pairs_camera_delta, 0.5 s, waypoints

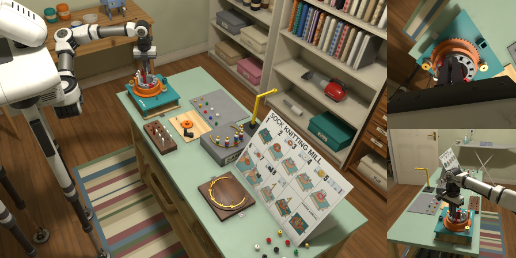R -241 -312 1658, 1 72 69, 100 -1 0, 5. Base. Camera 1083, 0 -72 -69

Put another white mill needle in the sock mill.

position x=+0 y=+5 z=+4 rotation rx=+0.1 ry=-0.2 rz=+0.2 grip=+15
